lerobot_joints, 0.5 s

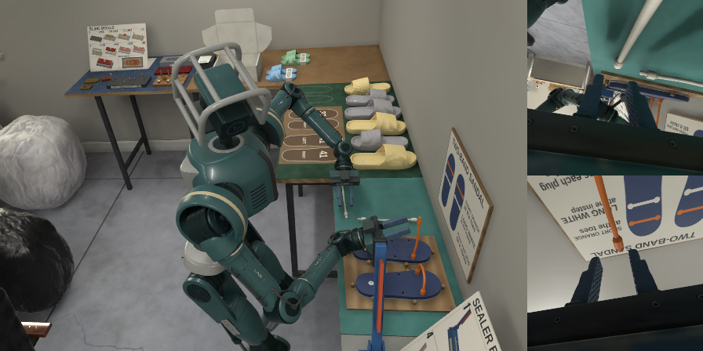R joints 35 9 -73 86 -82 -63 105, 536 47 177, 90 15 42, -16 99 1, 36. L joints 41 87 -78 110 147 -42 76, 339 273 45, 16 -81 -57, 98 20 0, 30. Torso joints 403. Base. Camera 461 -937 1088, -27 76 -60, 96 27 -9
{"right_j1.pos": 35.1, "right_j2.pos": 9.1, "right_j3.pos": -73.3, "right_j4.pos": 86.5, "right_j5.pos": -82.5, "right_j6.pos": -63.2, "right_j7.pos": 104.6, "right_grip.pos": 32, "left_j1.pos": 40.8, "left_j2.pos": 86.9, "left_j3.pos": -77.8, "left_j4.pos": 109.6, "left_j5.pos": 147.0, "left_j6.pos": -41.8, "left_j7.pos": 76.3, "left_grip.pos": 28, "t1.pos": 403.4, "forward.pos": 0.0, "left.pos": 0.0, "turn_left.pos": 0.0}

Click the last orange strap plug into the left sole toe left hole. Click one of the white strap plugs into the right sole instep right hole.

{"right_j1.pos": 37.0, "right_j2.pos": 6.4, "right_j3.pos": -73.0, "right_j4.pos": 80.6, "right_j5.pos": -82.9, "right_j6.pos": -62.0, "right_j7.pos": 107.5, "right_grip.pos": 32, "left_j1.pos": 39.5, "left_j2.pos": 83.9, "left_j3.pos": -78.5, "left_j4.pos": 108.0, "left_j5.pos": 146.4, "left_j6.pos": -39.9, "left_j7.pos": 75.3, "left_grip.pos": 28, "t1.pos": 403.4, "forward.pos": -0.1, "left.pos": 0.1, "turn_left.pos": 0.0}
